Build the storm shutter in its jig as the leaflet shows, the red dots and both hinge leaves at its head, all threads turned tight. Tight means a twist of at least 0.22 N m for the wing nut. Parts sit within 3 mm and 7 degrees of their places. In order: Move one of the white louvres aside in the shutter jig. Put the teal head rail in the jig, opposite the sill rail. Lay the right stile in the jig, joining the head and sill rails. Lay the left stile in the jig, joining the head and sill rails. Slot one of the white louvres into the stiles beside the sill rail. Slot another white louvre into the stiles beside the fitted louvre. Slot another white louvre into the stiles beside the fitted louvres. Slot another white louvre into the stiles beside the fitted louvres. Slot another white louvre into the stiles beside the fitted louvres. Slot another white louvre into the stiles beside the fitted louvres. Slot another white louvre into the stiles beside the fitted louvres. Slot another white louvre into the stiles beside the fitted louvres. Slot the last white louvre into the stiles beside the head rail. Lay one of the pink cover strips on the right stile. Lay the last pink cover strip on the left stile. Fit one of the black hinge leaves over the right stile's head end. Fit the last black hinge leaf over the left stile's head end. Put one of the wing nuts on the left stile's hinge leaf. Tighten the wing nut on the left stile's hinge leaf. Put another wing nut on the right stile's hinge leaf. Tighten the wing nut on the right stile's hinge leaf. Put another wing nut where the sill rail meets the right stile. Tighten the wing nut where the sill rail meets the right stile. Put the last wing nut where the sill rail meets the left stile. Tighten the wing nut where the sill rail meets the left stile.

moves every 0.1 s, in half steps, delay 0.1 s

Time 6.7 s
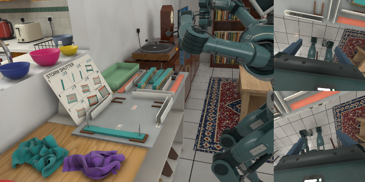C523 R597577612500600500541500591110e658535655 L557589547500600501542500591110e551549472

hold
B502502497
B506507488
B511515476
B516522464
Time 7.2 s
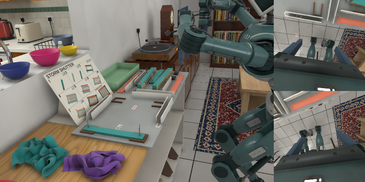C523 R597577612500600500543500590110e658535654 L555589548500600501544500590110e548549473

B521527455
B525530448
B527532445
B527532445
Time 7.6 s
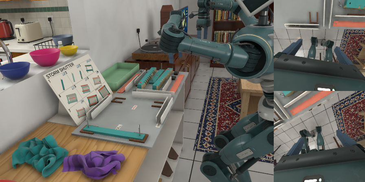C523 R595577613500600500555500584110e661535647 L545589555500600501556500583110e530549482

B525531447
B523528451
B519523460
B514517470
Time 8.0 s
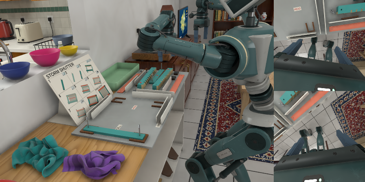C523 R593577615500600500567500574110e664535638 L536589565500600501567500574110e509549495

B508511482
hold
hold
hold
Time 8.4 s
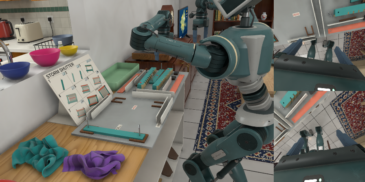C523 R593577616500600500570500571110e665535635 L533589569500600501571500571110e501549502

hold
hold
L488506497500492500460
L474514493500482500460
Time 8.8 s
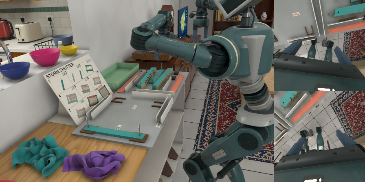C523 R593577616500600500570500571110e665535635 L533589569500600501570500571110e501549501

L450526486500468500460
L431536482500456500460
L415544479500446500460
L408548478500442500460
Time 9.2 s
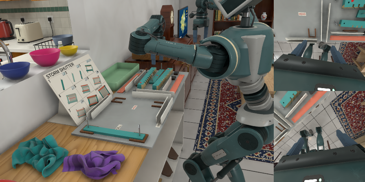C523 R593577616500600500570500571110e665535635 L521595566500600501549499587076e499552496

L407548477500438500460
L405548476500438500460
L407548477502440501460
L405548476501438503466e498516473
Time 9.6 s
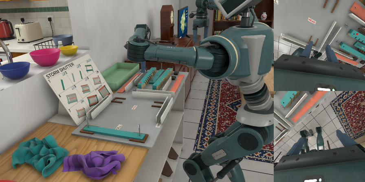C523 R593577616500600500570500571110e665535635 L501605561501600501507499600040e497558487

L405548476499438502500e499514478
L407548477500440500500e498516487
L407548477500440500500
L407548477501440503500
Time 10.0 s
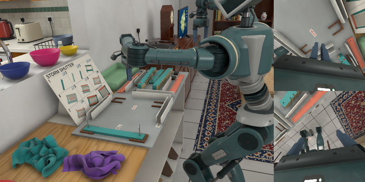C523 R593577616500600500570500571110e665535635 L481616556501600501462500593011e497562482

L407548477501440503500
L407548477499440502500
L405548476500438500500
L410548479502442501500
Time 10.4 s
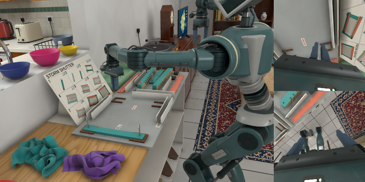C523 R593577616500600500570500571110e665535635 L461626551500600500426500567011e496566484

L423546481501450503500
L438540486501460503500
L460530492499474502500
L480518498499488502500
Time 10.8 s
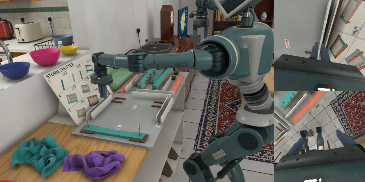C523 R593577616500600500570500571110e665535635 L446635547500600500407500537011e497571491

L493510500502496501500
hold
hold
hold
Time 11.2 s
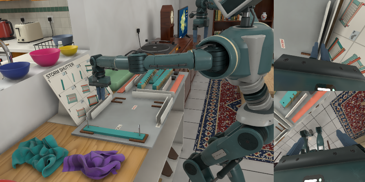C523 R593577616500600500570500571110e665535635 L444637547500600501406499534011e497573493

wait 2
L501504503
L502512504
L502522504498500499500
L502530504
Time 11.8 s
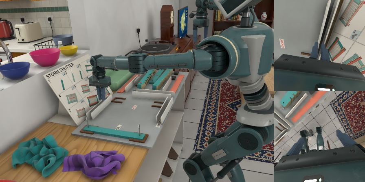C523 R593577616500600500570500571110e665535635 L444638548500600501406499534011e497573494

L502534504
L499532502
L499524502500502500500
L500514500
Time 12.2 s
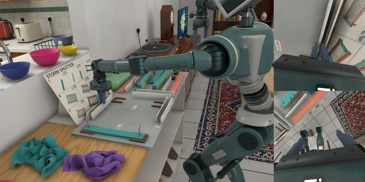C523 R593577616500600500570500571110e665535635 L445645548500600500406500534011e498576496

L500506500
hold
hold
L501500498500500500490
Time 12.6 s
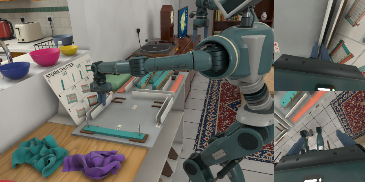C523 R593577616500600500570500571110e665535635 L445647548500600500406500535011e498578497

hold
hold
hold
hold
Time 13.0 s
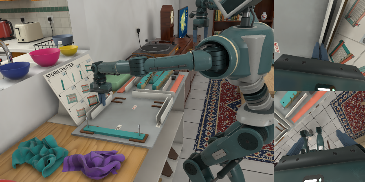C523 R593577616500600500570500571110e665535635 L445647548500600500406500535004e498577496

hold
L499492502
L499484502
L500470500
L502460497
L510458492
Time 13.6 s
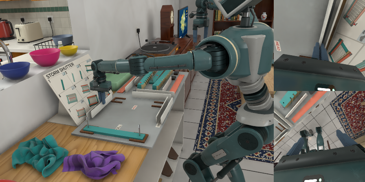C523 R593577616500600500570500571110e665535635 L445644548500600500406500535004e497576496

L520464482
L537482466
L552498452
L567514440
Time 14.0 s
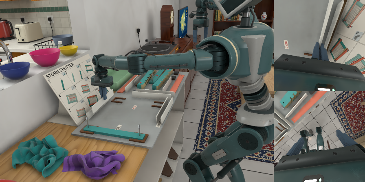C523 R593577616500600500570500571110e665535635 L449636544499600500406499535004e496572486

L569520439e511496408
L561526446e512496426
L544526461
L526524476
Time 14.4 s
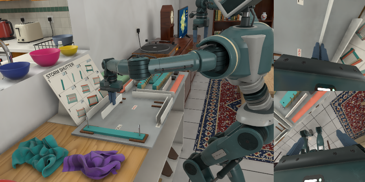C523 R593577616500600500570500571110e665535635 L462640532499600500406499535004e498571467

L511516490
L504510498
hold
hold
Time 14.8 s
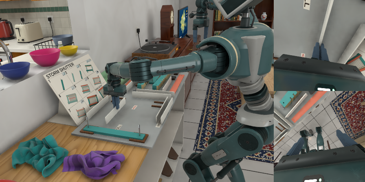C523 R593577616500600500570500571110e665536635 L465643529500600500406500535004e499572464

hold
L500502500
L500506500
L498512499
L498514499
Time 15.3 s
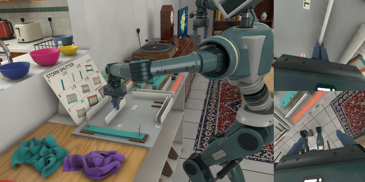C523 R593577616500600500570500571110e665536635 L465644529500600500406500535004e499572464

L500512500
hold
L500502500
hold
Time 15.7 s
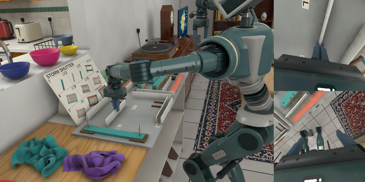C523 R593577616500600500570500571110e665536635 L465646529500600500406500535004e499573464

hold
L500500500500500500514
hold
hold
hold
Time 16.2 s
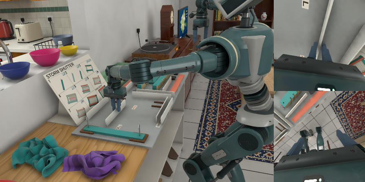C523 R593577616500600500570500571110e665536635 L465646529500600500406500535018e499573464

hold
L500492500
L500482500
L502468501
L502456501
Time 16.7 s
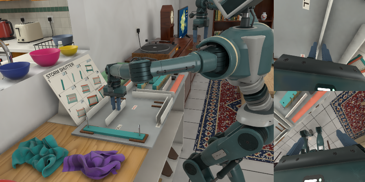C523 R593577616500600500570500571110e665536635 L465644529500600500406500535018e499572464

L507446497
L514442492
L534440486
L554440476
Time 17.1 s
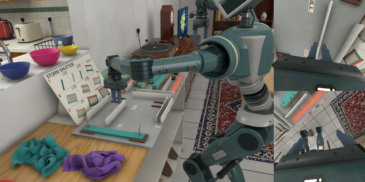C523 R593577616500600500570500571110e665536635 L467633528499600500406499535018e500570461

L571442468
L579444461
L585442460
L588442459
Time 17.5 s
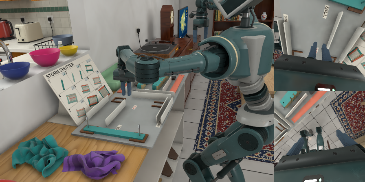C523 R593577616500600500570500571110e665536635 L482620521499600500406499535018e505567450

L586444461499500497500
L586444461
L586444461
L586444461
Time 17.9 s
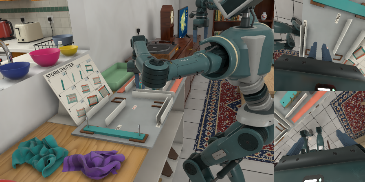C523 R593577616500600500570500571110e665536635 L500608512499600500406499535018e511567440

L583446463
L573452467
L554464476
L535476484
